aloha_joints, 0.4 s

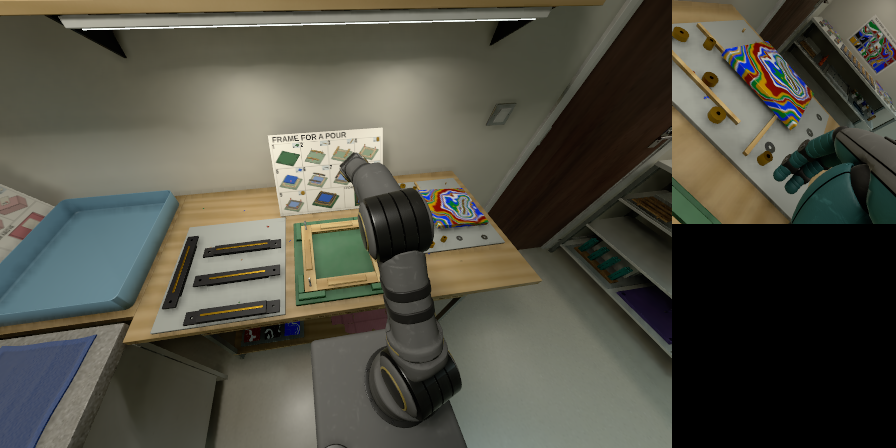R joints -19 28 -20 90 -30 68 105, 509 -81 124, 0 0 -100, -2 -100 0, 43, tips 12 11 104, 18 67 105, 3 67 105. Torso joints 585. Base. Head -9 49. Camera 17 147 654, 65 -10 -75, -15 -99 0
[-0.325, 0.490, -0.346, 1.577, -0.526, 1.180, 1.829, 0.54, 0.012, 0.011, 0.104, 0.018, 0.067, 0.105, 0.003, 0.067, 0.105, 0.585, 0.000, 0.000, 0.000, -0.150, 0.850]

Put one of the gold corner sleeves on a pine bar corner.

[-0.326, 0.489, -0.347, 1.579, -0.527, 1.180, 1.830, 0.54, 0.013, 0.011, 0.104, 0.018, 0.067, 0.105, 0.003, 0.067, 0.105, 0.585, 0.024, -0.093, 0.000, -0.149, 0.848]
